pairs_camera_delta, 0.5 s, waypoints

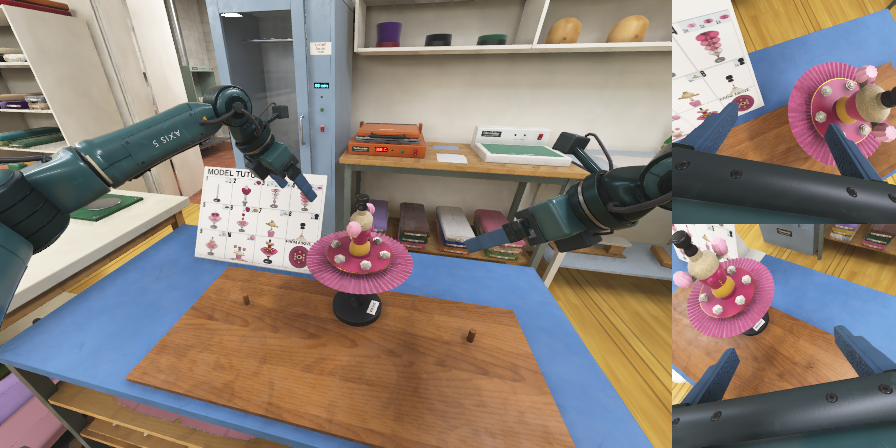R 265 18 432, -33 32 89, 89 -22 40, 110. L -89 -79 586, 42 55 72, 67 35 -65, 100. Base. Camera 527, 0 -87 -49

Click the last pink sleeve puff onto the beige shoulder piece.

R: position x=+0 y=+0 z=+0 rotation rx=+0.0 ry=+0.1 rz=+0.0 | L: position x=-90 y=+12 z=-2 rotation rx=+6.7 ry=+16.1 rz=-1.5 grip=+10 | base forward=+0 left=+0 turn_left=+0.0
